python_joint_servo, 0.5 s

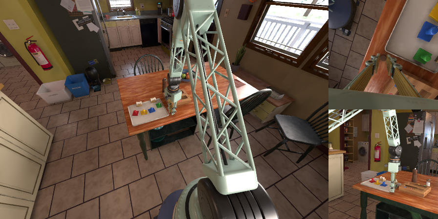R joints 13 51 111 0 19 60, 735 -166 41, 0 0 -100, 96 29 0, 25. Torso joints 157. Camera 55 180 838, 65 -26 -71, -37 -93 0
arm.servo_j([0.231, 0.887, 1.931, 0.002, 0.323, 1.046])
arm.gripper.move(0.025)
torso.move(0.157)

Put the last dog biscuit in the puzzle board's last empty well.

arm.servo_j([0.247, 0.834, 1.845, 0.004, 0.469, 0.807])
arm.gripper.move(0.024)
